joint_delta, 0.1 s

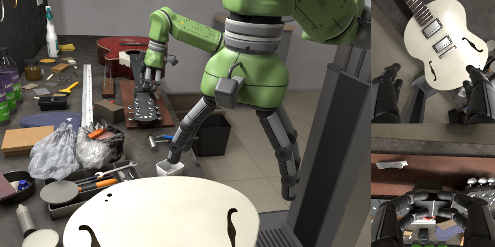R joints 15 9 15 83 145 117 32, 555 -302 80, 22 2 -97, -8 100 0, 15, tips 18 -16 130, 18 16 131, -18 16 130, -18 -16 129. L joints 32 25 59 29 120 148 -130, 537 485 267, 0 0 -100, 79 -61 0, 126, tips 18 74 147, 18 -74 147, -18 -74 147, -18 74 147. Torso joints 765. Camera 684 794 486, -23 -87 -44, -97 22 6

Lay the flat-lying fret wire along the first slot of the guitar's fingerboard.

R501501499498500500500501t500500501i500500500m500502501r500495502
